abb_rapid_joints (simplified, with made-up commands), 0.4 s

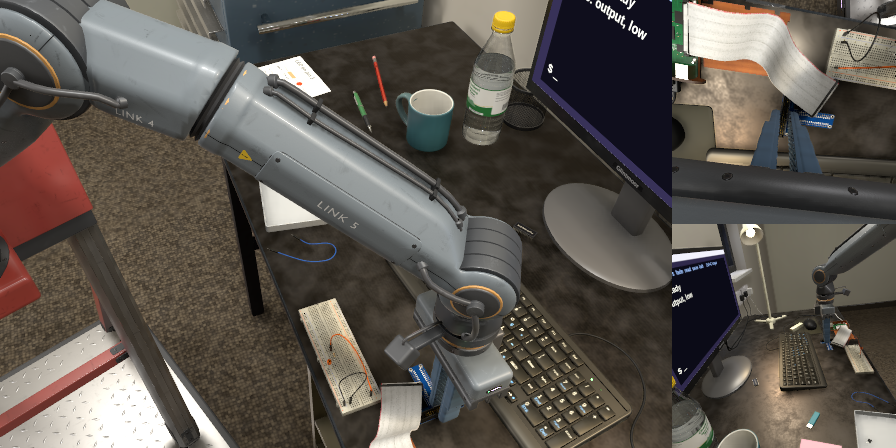R joints -36 41 81 0 58 -36, 631 403 26, 0 0 -100, -95 30 0, 13. Torso joints 514. Camera 824 65 750, -53 44 -73, 65 76 -1
MoveAbsJ [-36.1,41.4,81.0,-0.1,57.6,-36.2], v10, fine, tool0;
g_MoveTo 12.5;
Set_torso [513.9];

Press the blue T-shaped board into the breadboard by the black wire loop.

MoveAbsJ [-36.1,41.9,80.0,-0.1,58.0,-36.1], v10, fine, tool0;
g_MoveTo 5.8;
